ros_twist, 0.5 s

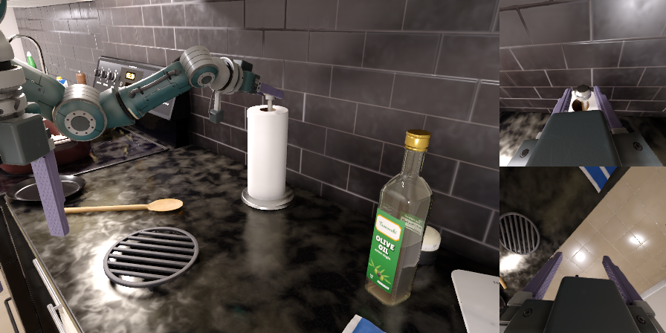R 294 23 231, 0 0 -100, 0 -100 0, 80. L 470 589 280, 48 81 -34, 86 -51 0, 43. Camera 555 -212 436, -15 91 -39, 99 16 0

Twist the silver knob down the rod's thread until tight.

right_twist: {linear: {x: 0.000, y: 0.000, z: 0.000}, angular: {x: 0.00, y: 0.00, z: 0.00}}
right_gripper: {position: 0.080}
left_twist: {linear: {x: 0.002, y: -0.003, z: 0.004}, angular: {x: 0.02, y: 0.00, z: 0.54}}
left_gripper: {position: 0.022}
